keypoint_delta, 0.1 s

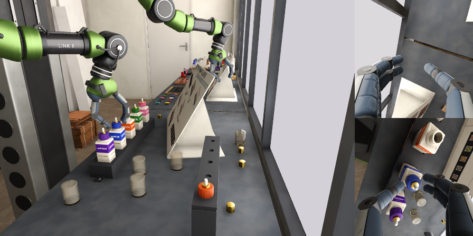R -205 248 730, 23 97 10, 89 -25 37, 35, tips 0 -27 145, 12 25 146, -12 25 146. L 238 197 1247, 34 94 -7, -94 34 1, 40, tips 0 29 146, 12 -28 147, -12 -28 147. Base. Camera 377, -1 32 95, 100 2 0

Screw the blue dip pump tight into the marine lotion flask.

R512499487500499505454502546t500501500i500499500m500499500 L500500500496502500504499500t500500500i500500500m500500501 B500500500
